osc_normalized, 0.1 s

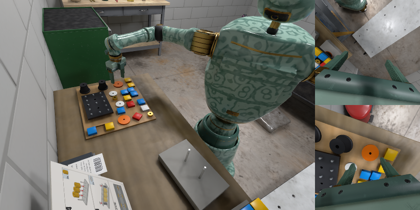R 194 -661 70, 1 1 -100, -99 17 -1, 72. L 506 355 258, 0 0 -100, 0 100 0, 110. Base. Camera 882 -148 625, -70 -25 -67, -40 91 7

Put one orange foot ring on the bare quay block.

[-0.027, -0.022, -0.013, 0.001, 0.008, 0.014, -0.31, 0.000, 0.000, 0.000, 0.000, 0.000, 0.000, -1.00, 0.000, 0.000, 0.000]
